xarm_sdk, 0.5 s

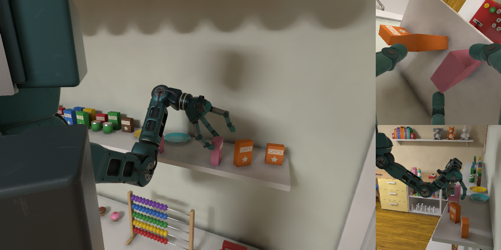R 309 -472 100, -40 -54 -74, 52 53 -67, 86, tips 0 -52 153, 44 25 152, -44 25 152. Camera -258 -117 353, 88 -37 -31, -38 -92 2
arm.set_servo_cartesian([309.0, -472.0, 99.6, -138.0, 3.7, 139.3])
arm.set_gripper_position(493)
arm.move_thumb(0.0, -51.5, 152.7)
arm.move_index(44.1, 25.5, 152.4)
arm.move_middle(-44.1, 25.5, 152.4)

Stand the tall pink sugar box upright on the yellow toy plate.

arm.set_servo_cartesian([305.3, -476.2, 92.5, -137.9, 3.8, 139.3])
arm.set_gripper_position(451)
arm.move_thumb(0.0, -47.9, 153.2)
arm.move_index(39.4, 22.8, 152.9)
arm.move_middle(-39.5, 22.8, 152.9)
